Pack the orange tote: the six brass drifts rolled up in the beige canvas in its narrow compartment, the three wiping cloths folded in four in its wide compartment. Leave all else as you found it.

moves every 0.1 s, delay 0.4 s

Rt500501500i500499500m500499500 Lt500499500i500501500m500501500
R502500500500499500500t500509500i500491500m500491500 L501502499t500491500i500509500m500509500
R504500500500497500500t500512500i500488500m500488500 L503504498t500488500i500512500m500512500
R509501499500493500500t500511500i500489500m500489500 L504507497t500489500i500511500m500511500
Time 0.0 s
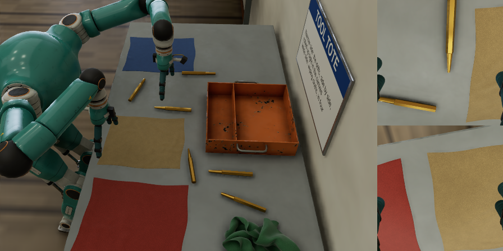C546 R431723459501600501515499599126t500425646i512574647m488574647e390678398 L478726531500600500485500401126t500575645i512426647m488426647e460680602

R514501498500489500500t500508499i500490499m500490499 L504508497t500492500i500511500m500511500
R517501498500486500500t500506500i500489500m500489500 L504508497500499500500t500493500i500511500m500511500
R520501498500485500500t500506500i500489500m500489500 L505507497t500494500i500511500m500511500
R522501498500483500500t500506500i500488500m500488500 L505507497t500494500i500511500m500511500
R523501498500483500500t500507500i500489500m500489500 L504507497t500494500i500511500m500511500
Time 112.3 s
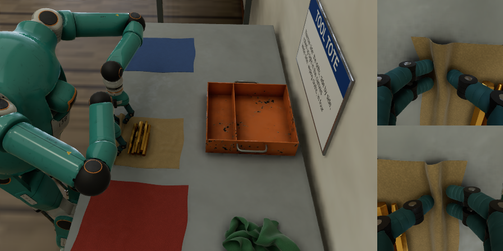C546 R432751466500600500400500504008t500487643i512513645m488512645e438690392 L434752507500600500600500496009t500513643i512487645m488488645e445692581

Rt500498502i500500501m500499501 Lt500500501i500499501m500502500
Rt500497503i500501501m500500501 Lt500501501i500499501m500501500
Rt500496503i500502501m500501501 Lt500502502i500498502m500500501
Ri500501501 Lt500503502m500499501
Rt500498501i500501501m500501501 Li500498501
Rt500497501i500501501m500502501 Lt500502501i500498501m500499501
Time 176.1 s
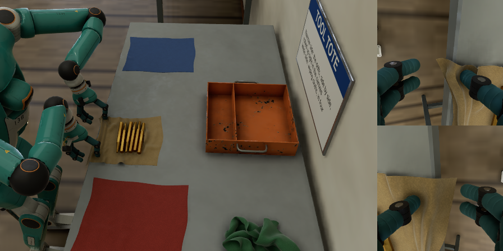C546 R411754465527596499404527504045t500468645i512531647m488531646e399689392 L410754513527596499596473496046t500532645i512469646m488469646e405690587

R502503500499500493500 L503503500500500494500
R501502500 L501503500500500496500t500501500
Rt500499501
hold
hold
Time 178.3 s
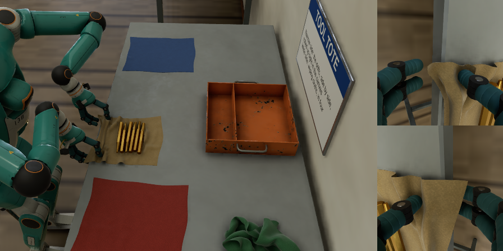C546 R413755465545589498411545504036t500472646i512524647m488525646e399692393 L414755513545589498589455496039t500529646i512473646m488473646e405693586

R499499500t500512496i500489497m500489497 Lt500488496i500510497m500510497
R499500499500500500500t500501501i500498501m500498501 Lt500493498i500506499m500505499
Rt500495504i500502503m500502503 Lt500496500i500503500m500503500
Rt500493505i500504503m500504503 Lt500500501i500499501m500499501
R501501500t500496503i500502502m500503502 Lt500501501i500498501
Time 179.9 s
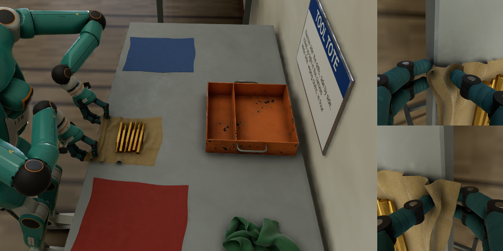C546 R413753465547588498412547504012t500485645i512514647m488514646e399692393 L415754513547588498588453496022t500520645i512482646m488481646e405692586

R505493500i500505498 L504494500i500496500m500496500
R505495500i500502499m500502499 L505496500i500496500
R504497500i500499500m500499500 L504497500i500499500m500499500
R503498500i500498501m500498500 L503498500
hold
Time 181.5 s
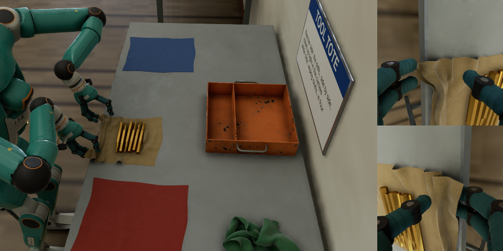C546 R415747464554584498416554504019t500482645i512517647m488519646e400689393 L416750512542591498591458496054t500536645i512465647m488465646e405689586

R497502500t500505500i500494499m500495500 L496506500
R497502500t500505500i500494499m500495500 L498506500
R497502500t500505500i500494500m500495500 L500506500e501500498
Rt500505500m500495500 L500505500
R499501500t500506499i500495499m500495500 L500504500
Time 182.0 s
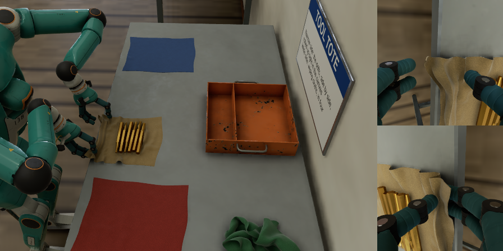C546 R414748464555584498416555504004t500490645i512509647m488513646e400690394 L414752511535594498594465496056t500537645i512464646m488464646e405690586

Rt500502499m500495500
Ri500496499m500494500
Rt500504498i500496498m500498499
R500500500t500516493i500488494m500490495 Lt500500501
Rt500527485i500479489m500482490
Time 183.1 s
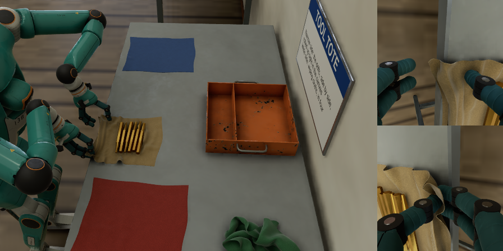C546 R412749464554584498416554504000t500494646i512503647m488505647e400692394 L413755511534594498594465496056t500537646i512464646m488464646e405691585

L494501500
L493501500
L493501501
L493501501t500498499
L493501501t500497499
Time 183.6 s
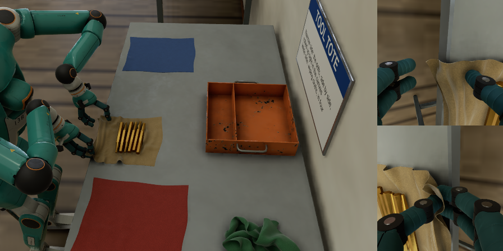C546 R412749464554584498416554504000t500495646i512503647m488505646e400692394 L412755511535594498594465496057t500538646i512464646m488464646e405691585

L494500500
L495500500
L496501500
L497501501t500498500
hold
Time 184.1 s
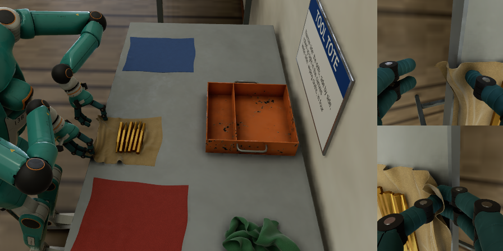C546 R412749464554584498416554504000t500495646i512503647m488505646e400692394 L409755512534594498594465496057t500538646i512464646m488464646e405693585

hold
L501500500
L503500500
L505500500
L506501500
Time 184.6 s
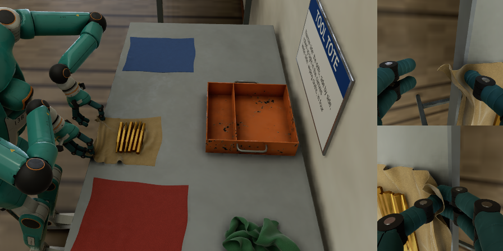C546 R412749464554584498416554504000t500495646i512503647m488505646e400692394 L407755512534594498594466496056t500537645i512464646m488464646e405693585

L506501499
L506500499
L506501499t500500501
L505501500t500501501
L504501500
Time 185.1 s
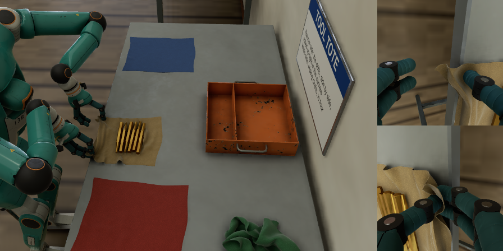C546 R412749464554584498416554504000t500495646i512503647m488505646e400692394 L408755512534594498594466496055t500536645i512464646m488464646e405693585

L504501500
Lt500501500
hold
Lt500501500
Lt500501500
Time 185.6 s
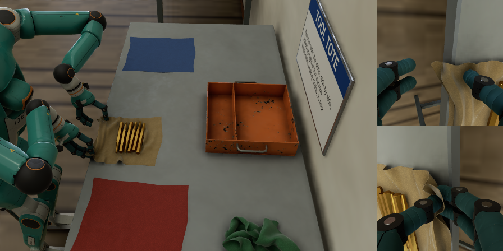C546 R412749464554584498416554504000t500495646i512503647m488505646e400692394 L411755511534594498594466496055t500536646i512464646m488464646e405692585

hold
hold
L500499499500500499500
L500497499500500498500
L501496499500500497500
L501495500500500496500
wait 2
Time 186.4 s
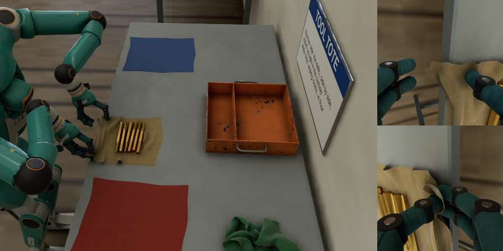C546 R412749464554584498416554504000t500495646i512503647m488505646e400692394 L411755511535594498594465496056t500537646i512464646m488464646e405692585

hold
L501500500500500497500t500495500i500505500m500505500
L502500500500500494500
L503502500500500493500t500495500i500505500m500505500
L503503500499500493500t500495500i500505500m500505500
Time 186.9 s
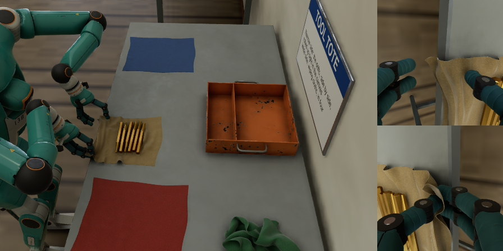C546 R412749464554584498416554504000t500495646i512503647m488505646e400692394 L412754511539592498592461496056t500537646i512464646m488464646e406692585

L503502499499500494500t500499500i500501500m500501500e501502498
L502502499500500495500t500491498i500506499m500506499
L503502500t500497500i500503500m500503500
L504502500t500490498i500507499m500507499
L505499500t500502501i500500501m500500501
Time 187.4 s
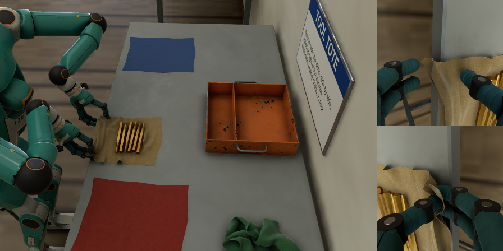C546 R412749464554584498416554504000t500495646i512503647m488505646e400692394 L413754511548588498588452496045t500532646i512470647m488469647e405694584

L504497500
L504495500t500504501
L504494500i500499500m500499500
L503493500
L502493500
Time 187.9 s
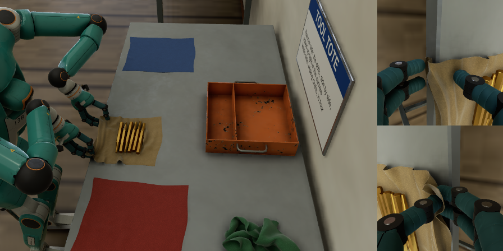C546 R412749464554584498416554504000t500495646i512503647m488505646e400692394 L415755511551586498586449496032t500524644i512475646m488475646e406694583

L502493500
L503493500
L503494500
L504495500
L504496500
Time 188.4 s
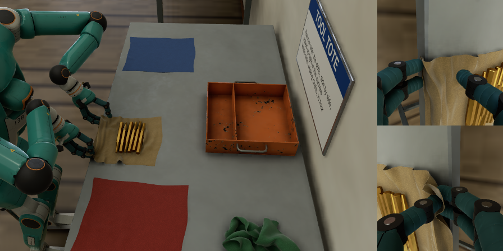C546 R412749464554584498416554504000t500495646i512503647m488505646e400692394 L417751511551586498586449496037t500528646i512473647m488473647e406692584

L504497499
hold
L500500500
hold
hold
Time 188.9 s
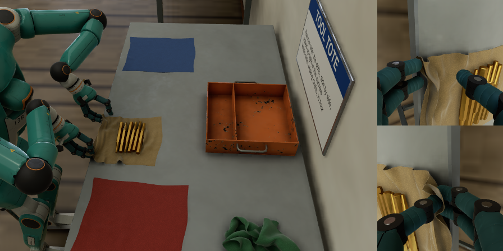C546 R412749464554584498416554504000t500495646i512503647m488505646e400692394 L418748511551586498586449496038t500528646i512471647m488473647e406689584

hold
L497501500500500501500
L495501500500500502500
L493501500500500502500
L492502500500500502500
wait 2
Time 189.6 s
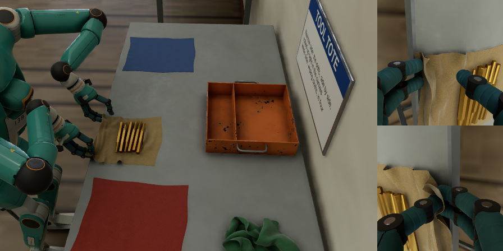C546 R412749464554584498416554504000t500495646i512503647m488505646e400692394 L418748511551586498586449496038t500528646i512473647m488473647e406689584

L500500500
hold
Lt500504500i500497500m500496500
L499501500500500501500t500513500i500488500m500488500
Li500488500m500487500
L499503500500500502500t500509500m500491500
L498504500500500503500
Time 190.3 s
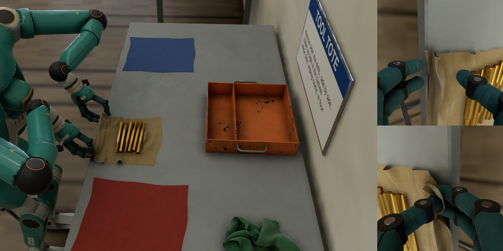C546 R412749464554584498416554504000t500495646i512503647m488505646e400692394 L416749511549587498587451496038t500528646i512473647m488473647e406690584

L498504501500500504500
L498504501500500503500e500497501
L499504500500500503500
L499503499
L499502500500500502500
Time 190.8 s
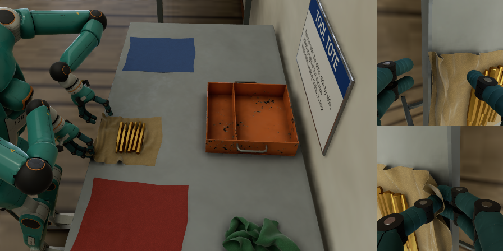C546 R412749464554584498416554504000t500495646i512503647m488505646e400692394 L415750511546589498588453496062t500540646i512461647m488461647e406691584

hold
L500502500500500502500
L500503500500500502500
L500505500500500502500
L499506500500500503500
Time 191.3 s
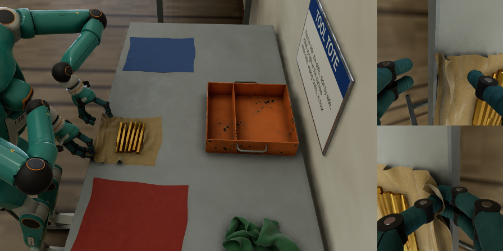C546 R412749464554584498416554504000t500495646i512503647m488505646e400692394 L414752511542591498591458496063t500541646i512461647m488461647e406690585

L499506500501500504500
L500505500501500503500
L500503500500500502500
L499503500
hold
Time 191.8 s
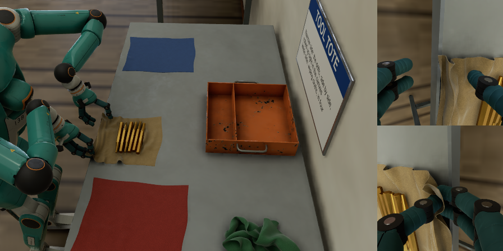C546 R412749464554584498416554504000t500495646i512503647m488505646e400692394 L414754511538593498592462496063t500541646i512461647m488461647e406691585

hold
hold
L500501500
hold
L498501500
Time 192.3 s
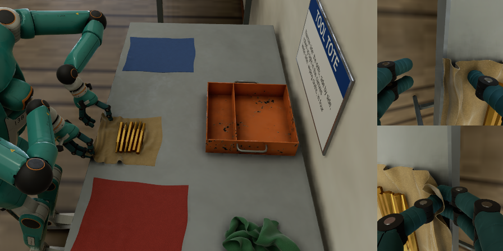C546 R412749464554584498416554504000t500495646i512503647m488505646e400692394 L413756511535594499594465496063t500541646i512461647m488461647e406691585

L496501500
L495501500
L494501501
L492501501
L492501501t500498500
L492501500500500501500
L492500500t500497500
L493500500
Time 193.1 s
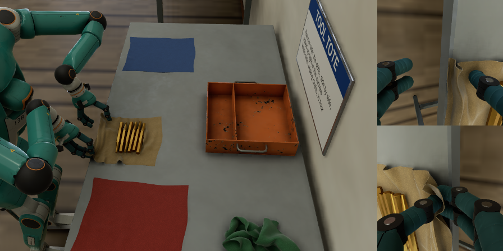C546 R412749464554584498416554504000t500495646i512503647m488505646e400692394 L411756511535594499594465496065t500542646i512461647m488461647e405692585

L494501501
L496501501t500496500
L497501500
L498501500
hold
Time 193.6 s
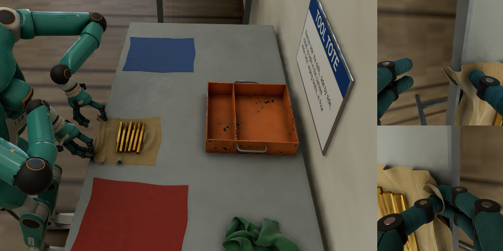C546 R412749464554584498416554504000t500495646i512503647m488505646e400692394 L407756511535594498594465496065t500543646i512461647m488461647e405693584

Lt500496499
hold
Lt500495499
L501501500
L503501500t500496500
L504501500
L505501500
L506501500
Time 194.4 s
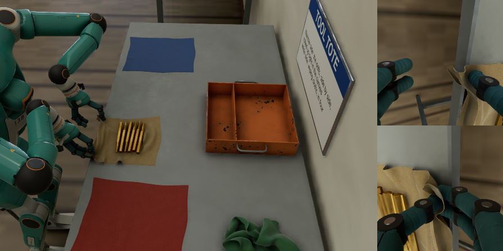C546 R412749464554584498416554504000t500495646i512503647m488505646e400692394 L406756511535594499594465496064t500541645i512461647m488461647e405694584

L507501500t500499501
L507501500t500500501
L505501500t500501501
Lt500502501
L502502500
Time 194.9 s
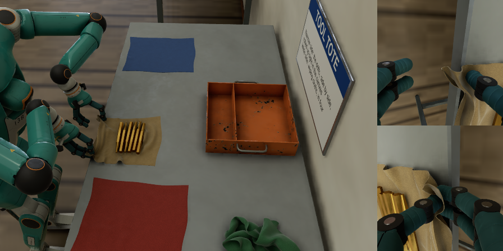C546 R412749464554584498416554504000t500495646i512503647m488505646e400692394 L408756511535594498594465496061t500539645i512461647m488461647e405693584

hold
Lt500501500
Lt500501500
Lt500501500
L502500501500500500500t500501500
L502498501500500498500
L502496501500500496500e501496499
L501495501500500493500e501497498
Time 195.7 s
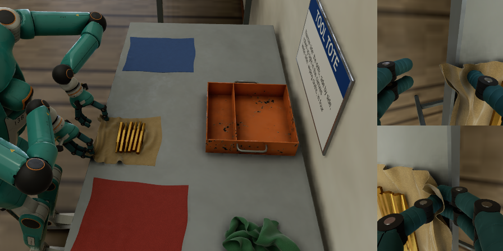C546 R412749464554584498416554504000t500495646i512503647m488505646e400692394 L410756511535594498594465496063t500541646i512461647m488461647e405693585

L503497500500500491500e501501497
L504500499499500491500
L505502500499500491500
L506502500499500491500
L507502499500500491500
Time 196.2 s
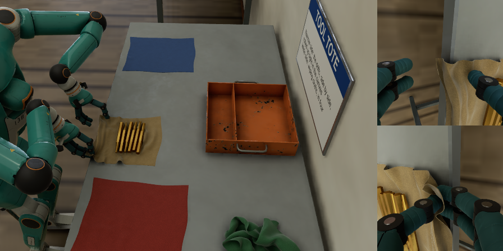C546 R412749464554584498416555504000t500495646i512503647m488505646e400691394 L410754512542591498591458496064t500541646i512461647m488461647e406692584

L508501499500500491500
L508501500500500493500
L508500500
L508500500
L507498500
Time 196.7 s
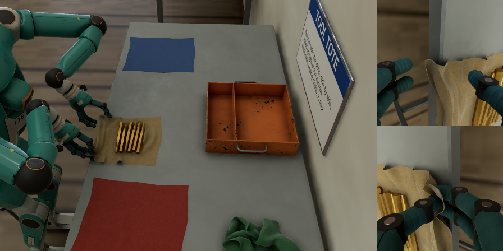C546 R412749464554584498416554504000t500495646i512503647m488505646e400691394 L414755511556583497582444496064t500541646i512461647m488461647e405696583

L504497500
L502495499
L501495499
hold
hold
